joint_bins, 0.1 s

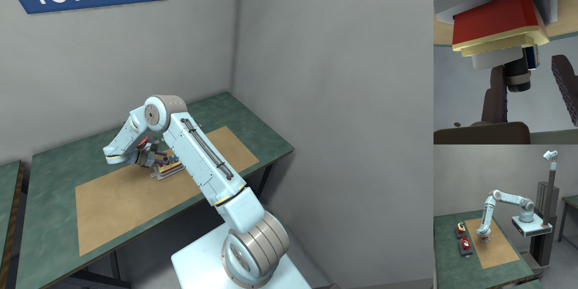R joints -7 62 32 87 -97 118 -53, 540 105 70, -21 -78 -58, 97 -25 -2, 41. Torso joints 529. Base. Camera 8 145 715, 58 -34 -74, -50 -86 0

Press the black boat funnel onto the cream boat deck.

128 128 128 128 128 128 128 146 128 128 128 128
